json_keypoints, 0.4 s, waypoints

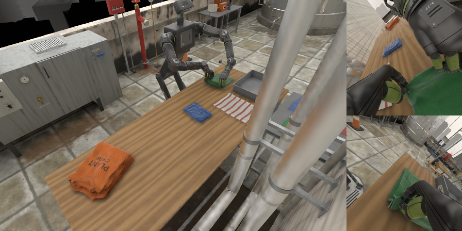R 399 -4 57, 1 0 -100, -2 100 0, 3, tips 17 42 122, 21 60 126, 4 60 126, -13 55 122, -28 55 109. L 552 2 61, 0 -3 -100, -6 100 -3, 2, tips 15 -41 123, 19 -59 126, 4 -57 126, -13 -51 122, -27 -52 109. Base. Camera 1356 -1382 1113, -54 49 -68, 70 71 -4
{"right": {"points": [397.8, -3.1, 177.3, 398.9, -15.1, 57.4, 398.4, 7.7, 57.3], "thumb": [16.8, 41.8, 122.1], "index": [21.5, 59.5, 125.6], "middle": [3.6, 59.7, 125.8], "ring": [-12.8, 54.6, 122.3], "little": [-27.9, 55.0, 109.0]}, "left": {"points": [552.3, 5.9, 181.1, 551.2, 13.3, 60.8, 552.5, -8.7, 61.4], "thumb": [14.7, -40.8, 123.0], "index": [18.9, -58.6, 126.0], "middle": [4.2, -57.3, 126.2], "ring": [-12.6, -50.5, 122.1], "little": [-27.2, -52.3, 109.2]}, "base": [0.0, 0.0, 0.000]}

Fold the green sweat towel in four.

{"right": {"points": [397.6, 19.8, 199.0, 398.5, 3.8, 79.7, 398.1, 23.8, 78.7], "thumb": [18.4, 64.3, 111.6], "index": [20.2, 42.0, 118.4], "middle": [4.1, 50.3, 121.4], "ring": [-12.4, 52.4, 122.1], "little": [-27.8, 55.6, 109.0]}, "left": {"points": [552.5, 28.7, 206.4, 551.2, 30.4, 86.0, 552.4, 10.4, 87.3], "thumb": [18.9, -67.6, 109.8], "index": [19.5, -40.1, 118.7], "middle": [4.9, -47.2, 121.6], "ring": [-12.6, -50.4, 122.1], "little": [-27.1, -52.1, 109.2]}, "base": [0.0, 0.1, 0.000]}
